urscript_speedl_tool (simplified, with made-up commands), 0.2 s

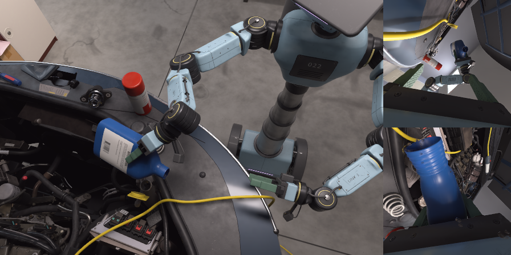R -204 790 315, -72 65 -23, -39 -67 -64, 62. L 153 869 255, -95 -1 30, -12 -90 -41, 110. Camera 2163, -4 89 46, 100 5 0

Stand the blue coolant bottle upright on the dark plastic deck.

right: speedl(in_tool([0.052, 0.007, -0.130, 0.33, 0.77, 0.62]), a=5)
right: rq_move(132)
left: speedl(in_tool([0.000, 0.000, 0.000, 0.00, 0.00, 0.00]), a=5)
left: rq_move(0)
